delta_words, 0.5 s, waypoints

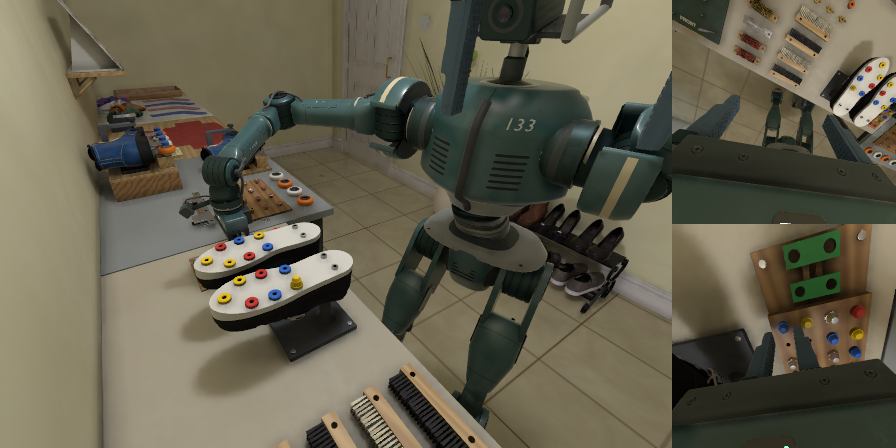R -234 466 633, 1 100 -1, -53 1 85, 26. L 136 46 225, 0 100 0, -74 0 68, 110. Base. Camera 527, 0 52 86, 100 -1 0

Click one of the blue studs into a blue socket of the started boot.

R right 1 down 28 near 1 tipaway 0 L right 0
